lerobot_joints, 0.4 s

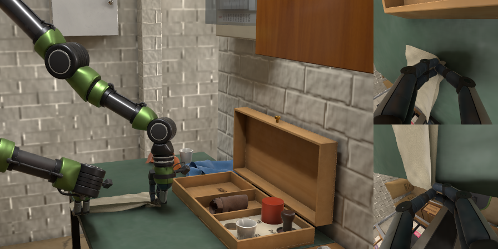R joints 1 -19 85 75 -85 67, 293 -43 29, 0 56 -83, 0 -83 -56, 0, tips 0 -7 145, 12 3 146, -12 3 147. L joints -36 39 24 8 -58 122, 529 -44 26, 0 52 -85, 0 -85 -52, 0, tips 0 8 145, 12 -3 147, -12 -2 147. Torso joints 772. Base. Camera 109 -1396 586, 35 91 -23, 93 -36 0
{"right_j1.pos": 1.4, "right_j2.pos": -19.0, "right_j3.pos": 85.3, "right_j4.pos": 74.7, "right_j5.pos": -84.8, "right_j6.pos": 66.7, "right_grip.pos": 0, "right_thumb_x.pos": 0.0, "right_thumb_y.pos": -7.4, "right_thumb_z.pos": 144.7, "right_index_x.pos": 11.5, "right_index_y.pos": 3.0, "right_index_z.pos": 146.3, "right_middle_x.pos": -11.5, "right_middle_y.pos": 2.5, "right_middle_z.pos": 146.7, "left_j1.pos": -35.6, "left_j2.pos": 38.9, "left_j3.pos": 23.5, "left_j4.pos": 8.2, "left_j5.pos": -57.7, "left_j6.pos": 121.6, "left_grip.pos": 0, "left_thumb_x.pos": 0.0, "left_thumb_y.pos": 7.5, "left_thumb_z.pos": 145.3, "left_index_x.pos": 11.5, "left_index_y.pos": -2.7, "left_index_z.pos": 146.7, "left_middle_x.pos": -11.5, "left_middle_y.pos": -2.4, "left_middle_z.pos": 146.8, "t1.pos": 772.2, "forward.pos": 0.0, "left.pos": 0.0, "turn_left.pos": 0.0}

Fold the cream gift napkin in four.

{"right_j1.pos": 3.7, "right_j2.pos": -18.4, "right_j3.pos": 83.4, "right_j4.pos": 74.8, "right_j5.pos": -87.1, "right_j6.pos": 65.0, "right_grip.pos": 0, "right_thumb_x.pos": 0.0, "right_thumb_y.pos": 16.6, "right_thumb_z.pos": 130.8, "right_index_x.pos": 11.5, "right_index_y.pos": -14.0, "right_index_z.pos": 136.8, "right_middle_x.pos": -11.5, "right_middle_y.pos": -17.1, "right_middle_z.pos": 136.1, "left_j1.pos": -36.3, "left_j2.pos": 44.9, "left_j3.pos": 10.9, "left_j4.pos": 8.2, "left_j5.pos": -51.6, "left_j6.pos": 121.6, "left_grip.pos": 0, "left_thumb_x.pos": 0.0, "left_thumb_y.pos": -17.5, "left_thumb_z.pos": 130.9, "left_index_x.pos": 11.5, "left_index_y.pos": 16.1, "left_index_z.pos": 136.4, "left_middle_x.pos": -11.5, "left_middle_y.pos": 17.6, "left_middle_z.pos": 135.7, "t1.pos": 771.5, "forward.pos": 0.0, "left.pos": -0.1, "turn_left.pos": 0.0}
